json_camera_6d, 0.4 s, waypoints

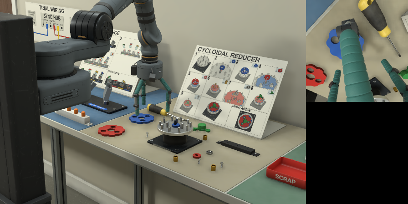R -14 33 1817, -1 95 32, 64 -24 73, 128. Base. Camera 655, 1 -95 -32
{"arm": {"position": [-0.014, 0.033, 1.817], "rotation": [-0.766, -0.208, 0.608, 0.643, -0.240, 0.727], "gripper": 0.128}, "base": [0.000, 0.000, 0.000]}

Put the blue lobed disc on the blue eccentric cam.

{"arm": {"position": [-0.013, 0.065, 1.828], "rotation": [-0.776, -0.205, 0.597, 0.631, -0.247, 0.735], "gripper": 0.128}, "base": [0.000, 0.001, 0.000]}
